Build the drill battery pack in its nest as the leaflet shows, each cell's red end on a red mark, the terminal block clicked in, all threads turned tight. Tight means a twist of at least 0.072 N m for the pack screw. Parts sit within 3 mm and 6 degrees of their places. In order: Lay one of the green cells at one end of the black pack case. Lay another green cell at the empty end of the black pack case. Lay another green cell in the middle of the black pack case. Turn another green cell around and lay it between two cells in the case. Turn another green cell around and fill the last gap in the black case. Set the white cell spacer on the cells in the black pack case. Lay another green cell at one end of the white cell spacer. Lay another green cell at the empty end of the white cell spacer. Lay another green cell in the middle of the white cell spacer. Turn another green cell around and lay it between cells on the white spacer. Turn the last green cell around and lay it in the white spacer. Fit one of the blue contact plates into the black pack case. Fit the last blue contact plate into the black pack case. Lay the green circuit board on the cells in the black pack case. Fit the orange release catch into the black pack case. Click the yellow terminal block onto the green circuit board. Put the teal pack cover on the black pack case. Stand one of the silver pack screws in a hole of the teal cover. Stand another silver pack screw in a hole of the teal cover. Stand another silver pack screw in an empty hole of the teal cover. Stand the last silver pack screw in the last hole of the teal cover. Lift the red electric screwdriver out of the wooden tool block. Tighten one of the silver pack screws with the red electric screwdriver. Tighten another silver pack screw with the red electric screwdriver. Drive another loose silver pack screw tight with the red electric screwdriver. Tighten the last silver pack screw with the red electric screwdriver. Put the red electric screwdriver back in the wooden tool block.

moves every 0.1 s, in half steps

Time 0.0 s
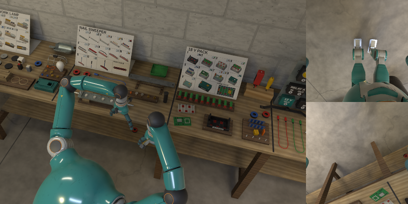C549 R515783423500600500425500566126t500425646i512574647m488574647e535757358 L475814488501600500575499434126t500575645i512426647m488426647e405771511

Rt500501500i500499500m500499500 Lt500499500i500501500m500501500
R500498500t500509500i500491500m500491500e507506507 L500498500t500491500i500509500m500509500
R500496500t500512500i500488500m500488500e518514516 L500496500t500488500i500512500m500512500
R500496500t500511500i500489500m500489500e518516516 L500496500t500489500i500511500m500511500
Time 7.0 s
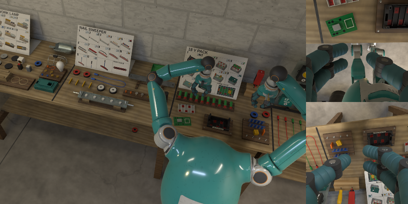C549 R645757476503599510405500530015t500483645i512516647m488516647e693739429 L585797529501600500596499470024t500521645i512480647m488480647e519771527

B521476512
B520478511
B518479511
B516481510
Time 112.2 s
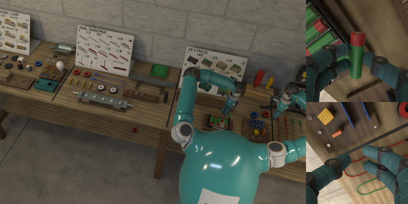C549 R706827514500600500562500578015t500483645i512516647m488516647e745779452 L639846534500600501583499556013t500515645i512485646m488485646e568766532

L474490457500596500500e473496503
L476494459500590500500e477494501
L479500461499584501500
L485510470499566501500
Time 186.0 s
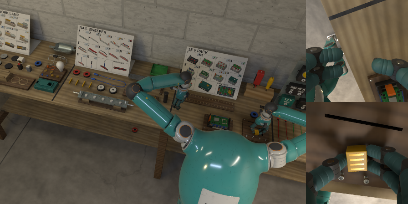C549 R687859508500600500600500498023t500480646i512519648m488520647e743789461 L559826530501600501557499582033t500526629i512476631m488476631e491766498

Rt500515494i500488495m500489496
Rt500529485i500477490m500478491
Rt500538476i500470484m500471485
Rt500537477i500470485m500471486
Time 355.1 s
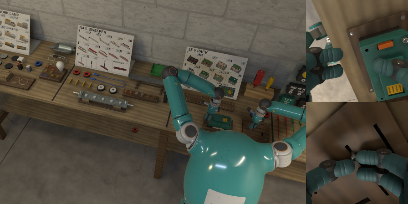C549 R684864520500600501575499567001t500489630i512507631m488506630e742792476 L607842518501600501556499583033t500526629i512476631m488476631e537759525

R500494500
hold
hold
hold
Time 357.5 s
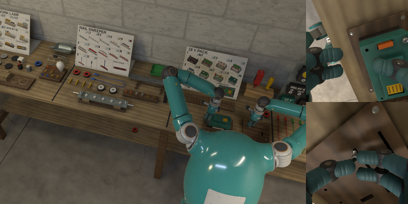C549 R680860521500600501574499567000t500490629i512508631m488506630e740789479 L607842518501600501556499583033t500526629i512476631m488476631e537759525

hold
hold
R504492493
R509486481
R518488462
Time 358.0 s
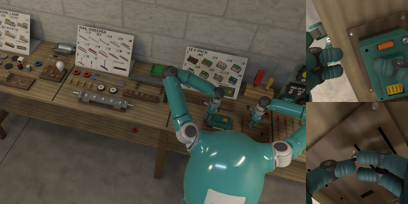C549 R681859520500600501575499567000t500490629i512508631m488506630e741788477 L607842518501600501556499583033t500526629i512476631m488476631e537759525

R526496448
R529500442499498501500
R529502439
R529502439
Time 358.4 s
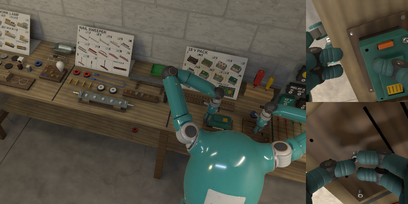C549 R686858509499600501574500567000t500490629i512508631m488506630e748786466 L607842518501600501556499583033t500526629i512476631m488476631e537759525

R527502441
R522502452499500499500
R516502468
R508502483
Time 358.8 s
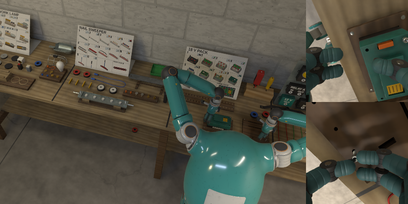C549 R692859497500600500574500567000t500490629i512508631m488506630e751784455 L607842518501600501556499583033t500526629i512476631m488476631e537759525

hold
hold
hold
R497504503
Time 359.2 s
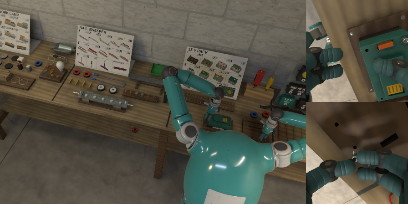C549 R692859496500600500574500567000t500490629i512508631m488506630e752784455 L607842518501600501556499583033t500526629i512476631m488476631e537759526

R496510504
hold
R499504501
R500502500
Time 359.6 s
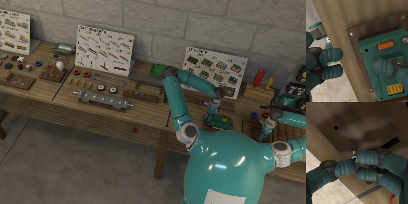C549 R691860497500600500574500567000t500490629i512508631m488506630e751785456 L607842518501600501556499583033t500526629i512476631m488476631e537759526

hold
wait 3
R499502501
R500504500
R501506499
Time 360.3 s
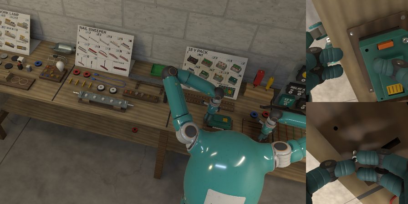C549 R691861497500600500574500567000t500490629i512508631m488506630e751786456 L607842518501600501556499583033t500526629i512476631m488476631e537759526

R501506499
R501506499
R501506499
R500504500
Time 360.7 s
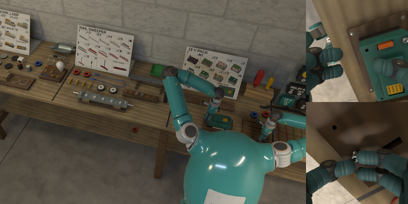C549 R692862496500600500574500567000t500490629i512508631m488506630e751786456 L607842518501600501556499583033t500526629i512476631m488476631e537759526

R500502500
hold
hold
R500502500
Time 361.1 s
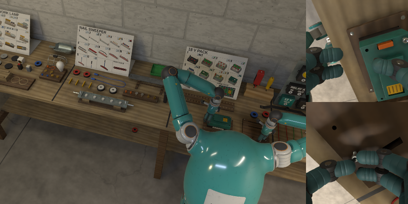C549 R692863496500600500574500567000t500490629i512508631m488506630e751786456 L607842518501600501556499583033t500526629i512476631m488476631e537759526

R500504500
R499504501
R500504500
R500502500
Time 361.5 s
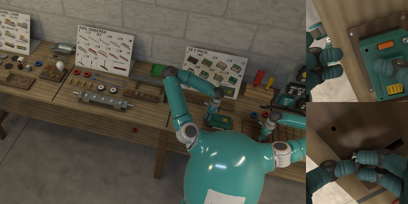C549 R692863496500600500574500567000t500490629i512508631m488506630e751787456 L607842518501600501556499583033t500526629i512476631m488476631e537759525

hold
hold
R500502500
Rt500501500
R500502500t500501500i500499500
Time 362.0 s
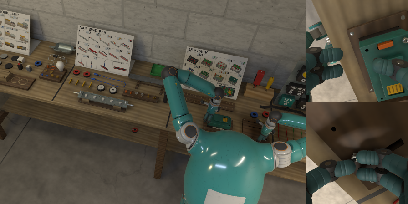C549 R692864496500600500574500567000t500490629i512508631m488506630e751787456 L607842518501600501556499583033t500526629i512476631m488476631e537759525

Rt500499500i500501500m500501500
Rt500497500i500503500m500503500
Rt500496500i500504500m500504500
R500502500t500495500i500505500m500505500
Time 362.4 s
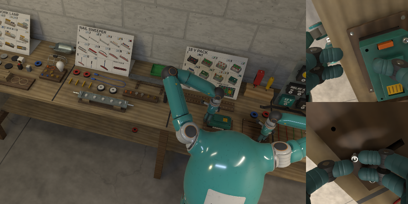C549 R692864496500600500574500567006t500487629i512510631m488509630e751787456 L607842518501600501556499583033t500526629i512476631m488476631e537759526

Rt500495500i500506500m500507500
Rt500497500
hold
hold
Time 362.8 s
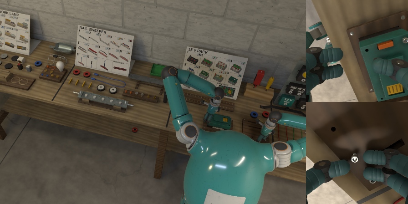C549 R692864496500600500574500567015t500483629i512515631m488515630e751787456 L607842518501600501556499583033t500526629i512476631m488476631e537759526

hold
Rm500501500
R500498500
R499486501e497486500
R497478503
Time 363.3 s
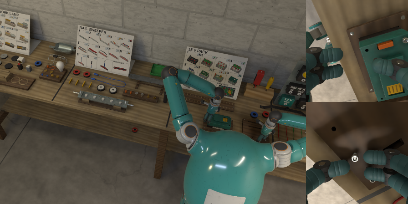C549 R692863497500600500574500567016t500483629i512516631m488516630e751786456 L607842518501600501556499583033t500526629i512476631m488476631e537759525

R497484503
hold
hold
hold
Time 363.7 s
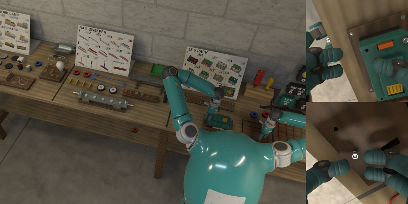C549 R691861497500600500574500567016t500483629i512516631m488516630e751785456 L607842518501600501556499583033t500526629i512476631m488476631e537759525

R497486500
R493474502500498500500
R479474508500492500500
R461480513500484500500
